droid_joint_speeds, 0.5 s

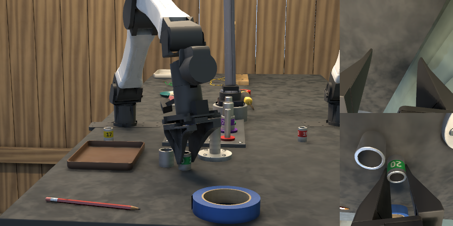R joints 21 40 72 54 88 -9, 486 -140 25, 21 12 -97, -49 87 0, 28. L joints 0 25 76 79 90 2, 397 296 112, -1 -1 -100, -3 100 -1, 75. Camera 1617 -162 349, -98 -1 -20, -1 100 0

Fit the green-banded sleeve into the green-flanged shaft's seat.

[0.01, -0.05, -0.06, 0.10, 0.01, 0.01, 0.79, 0.00, 0.00, 0.00, 0.00, 0.00, 0.00, 0.00]
